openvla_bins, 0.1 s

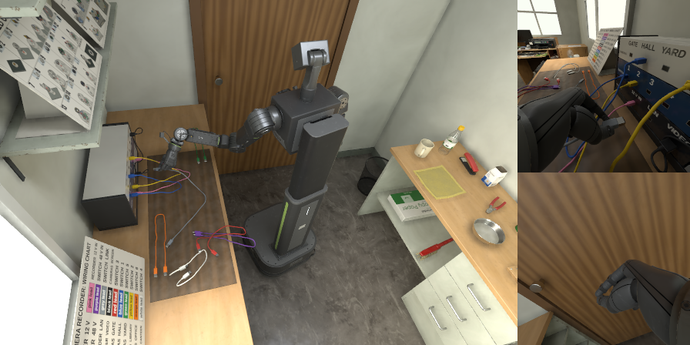R 118 -483 1846, -95 10 31, 17 -66 73, 0, tips 10 36 103, 17 43 105, 5 36 58, -8 35 51, -18 33 46. L -496 -21 1494, -68 58 44, -24 -75 62, 2, tips 12 -28 104, 13 -49 105, 5 -38 53, -9 -36 47, -18 -35 42. Base. Camera 1282, 8 -65 -76

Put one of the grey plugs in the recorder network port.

128 128 128 128 128 128 0 128 128 128 128 128 128 128 128 128 128 128 128 128 128 128 120 134 130 128 128 128 2 128 128 128 128 128 128 128 128 128 128 128 128 128 128 128 128 128 128
